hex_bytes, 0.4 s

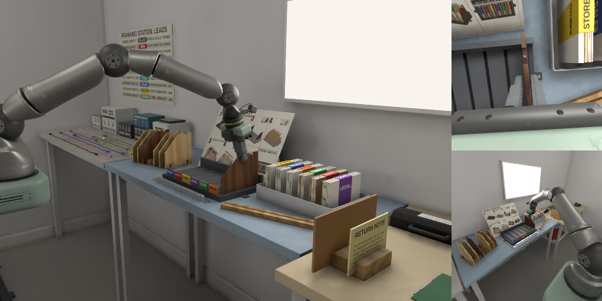R 56 302 1301, 23 96 18, 64 0 -77, 13. Base. Camera 1238, 0 21 98, 100 0 0

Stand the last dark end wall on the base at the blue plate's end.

8127FF7C5800800800E1B800800800
